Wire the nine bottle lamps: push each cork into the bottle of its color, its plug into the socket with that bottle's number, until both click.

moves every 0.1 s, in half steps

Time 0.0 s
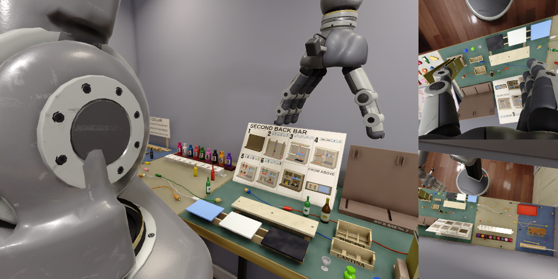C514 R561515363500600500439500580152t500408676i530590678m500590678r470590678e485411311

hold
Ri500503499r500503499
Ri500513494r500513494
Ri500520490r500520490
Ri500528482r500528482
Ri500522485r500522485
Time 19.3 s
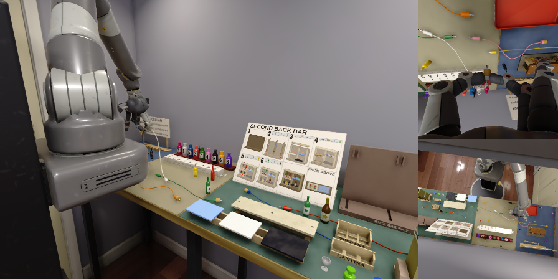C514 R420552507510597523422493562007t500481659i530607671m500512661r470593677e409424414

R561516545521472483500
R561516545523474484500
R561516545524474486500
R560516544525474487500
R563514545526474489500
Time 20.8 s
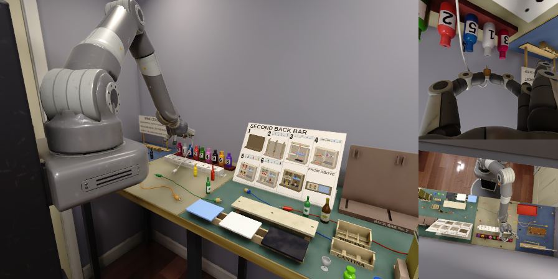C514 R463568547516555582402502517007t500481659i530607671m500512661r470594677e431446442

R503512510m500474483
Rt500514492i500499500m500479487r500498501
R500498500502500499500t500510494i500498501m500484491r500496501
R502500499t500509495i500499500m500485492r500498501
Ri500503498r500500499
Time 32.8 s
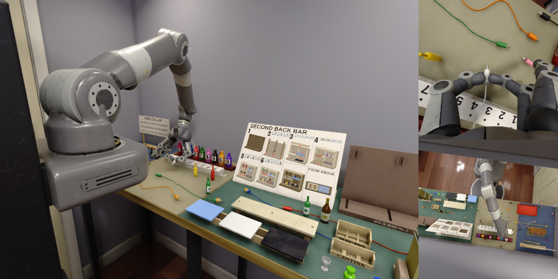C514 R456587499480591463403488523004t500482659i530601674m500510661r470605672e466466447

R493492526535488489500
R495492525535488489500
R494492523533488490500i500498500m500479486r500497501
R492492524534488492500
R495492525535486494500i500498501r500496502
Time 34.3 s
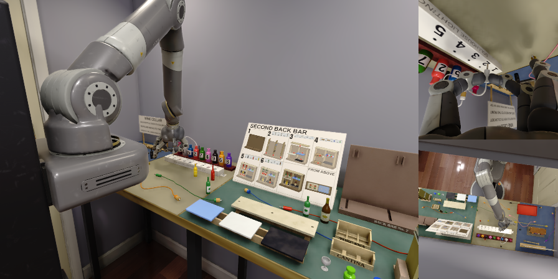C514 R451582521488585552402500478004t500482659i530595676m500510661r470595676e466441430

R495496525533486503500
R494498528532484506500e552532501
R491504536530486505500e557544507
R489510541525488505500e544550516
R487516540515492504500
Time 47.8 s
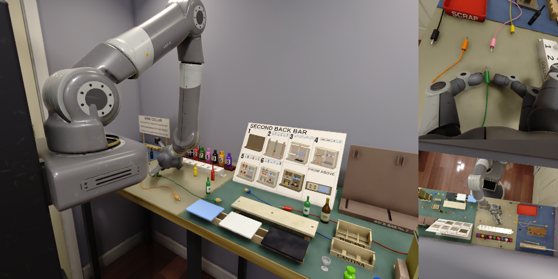C514 R441594479445570546552485584018t500479658i530625657m500520660r470622660e481448427

R500524504500482500500m500495500
R501522502500490500500t500503500m500495500
R500512500m500495500
R500504500t500503500m500495500
Rt500504500m500495500
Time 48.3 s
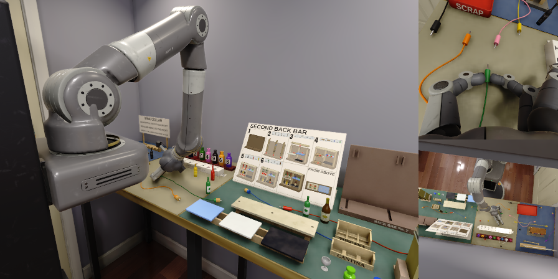C514 R441598479442570543546485587007t500483658i530625657m500513660r470622660e483453430

Rt500504500m500495500
Rt500501500m500498500
Rt500503497i500498501m500493495r500502498
Rt500508494i500495504m500485490r500498501
Rt500512492i500493506m500479486r500494504
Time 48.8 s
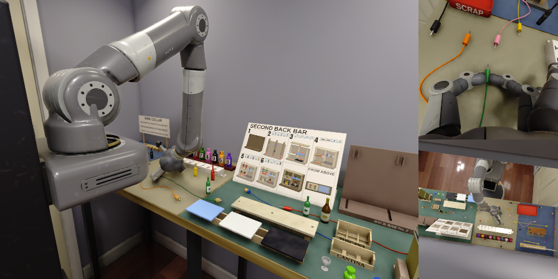C514 R441598479443570543546485587005t500483658i530622659m500512660r470620661e483453430

Ri500492506m500480487r500493506
Rt500514492i500492506m500479487r500495504
Ri500492506r500495503
Ri500492505r500495504
Ri500492505m500479486r500495504
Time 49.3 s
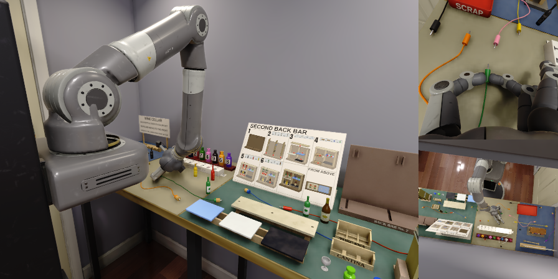C514 R442598479443570543546484587004t500484659i530609668m500511661r470613667e483453430

Ri500492505r500492505
R499488498i500492505r500495503
R496468500i500492505r500496503
R476458501496494497500
R451458500495486494500
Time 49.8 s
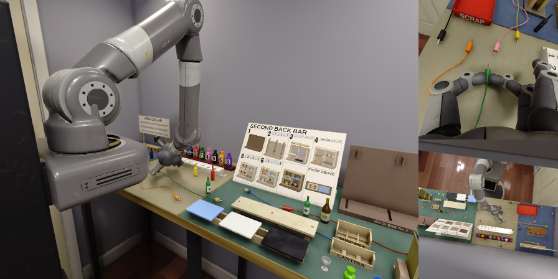C514 R438591479443571540543485589004t500484659i530599675m500511661r470606671e479447428

R425468502493480490500
R405482503493474486500
R399484508492470484500
R400474515494468483500
R410458525495470482500
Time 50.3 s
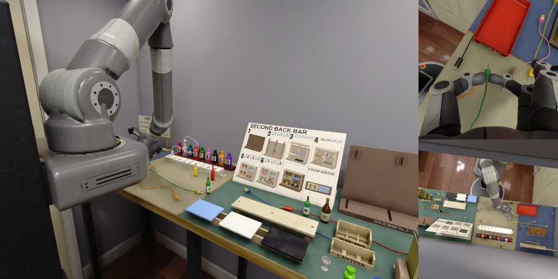C514 R412584481446581520516486598004t500484659i530598675m500511661r470608671e457437431

R421442535495470482500
R430432544495470482500
R436428546498470483500
R438428545500470482500
R438428547500472482500
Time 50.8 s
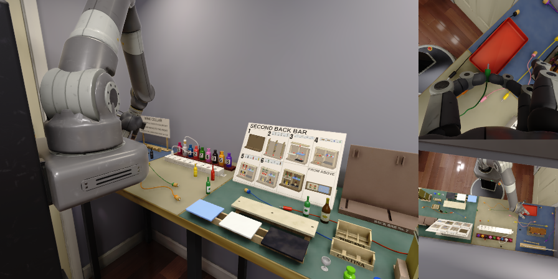C514 R395567492455589506488488599004t500484659i530598675m500511661r470608671e431429425

R437428548500472482500e435496486
R437428548503470483500e441502489
R438428545505470484500
R439428544505470484500
R462440539504470482500
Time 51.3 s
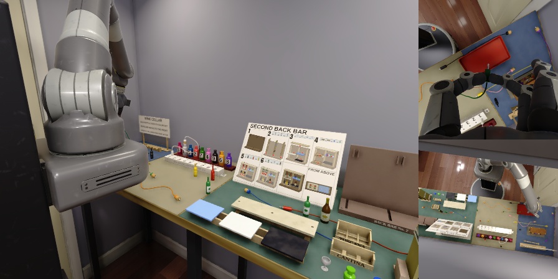C514 R378547504470595498459489591004t500484659i530598675m500511661r470608670e416429423

R488458530507468483500
R531480518508468485500
R572502504510470484500
R594516495511470486500
R601520492511470486500
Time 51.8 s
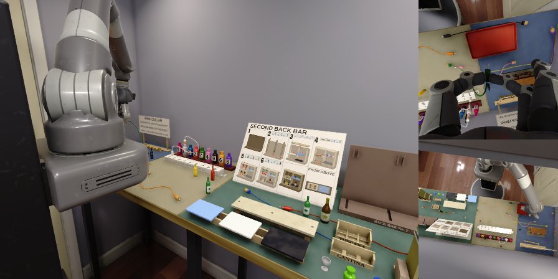C514 R390543508486599499433491574004t500484659i530598675m500511661r470608670e416429423

R603522491511470486500
R603524491512470487500
R606524492512470489500e526484485
R604522493514470488500e526486485
R603522491514472488500
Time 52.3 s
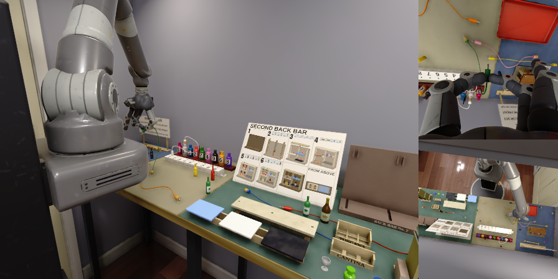C514 R422551506497599510412493547004t500484659i530598675m500511661r470608670e425425419

R603522491514472488500
R605524490517474489500
R601530487520476490500
R597534485523482488500
R597540483525488487500
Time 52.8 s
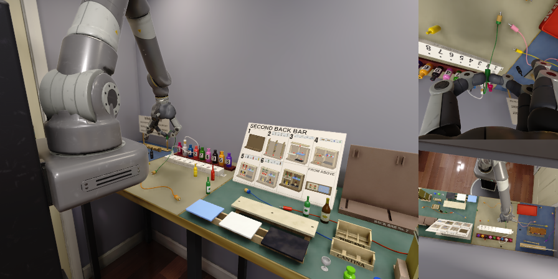C514 R450559503503596528403496526004t500484659i530598675m500511661r470608670e437422415

R593544480529492487500
R594548477531496487500
R593550476531498487500
R592550478531496487500
R592548478532496488500
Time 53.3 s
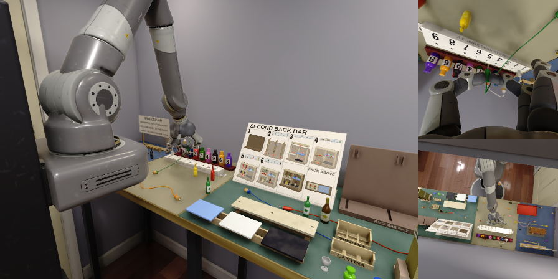C514 R476572498513583555402502520004t500484659i530598675m500511661r470608670e454426416

R589548482530496489500
R577546493527496491500
R560544508521496494500
R540536522513498495500
R521526528
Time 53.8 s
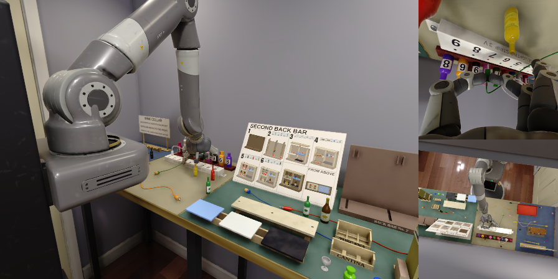C514 R493583500516570569402505518004t500484659i530598675m500511661r470608670e475439422

R506514521502500499500
hold
R501500502
hold
R500500500
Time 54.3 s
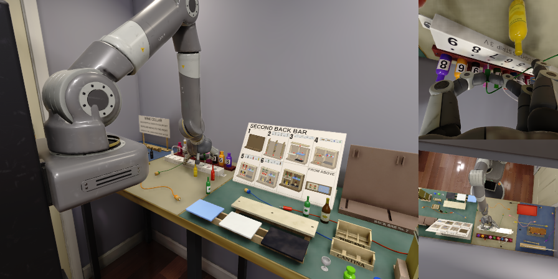C514 R493584502516570570402505517004t500484659i530598675m500511661r470608670e476442424

hold
R499504498
R499510498497500499500
R500510500
R500508500
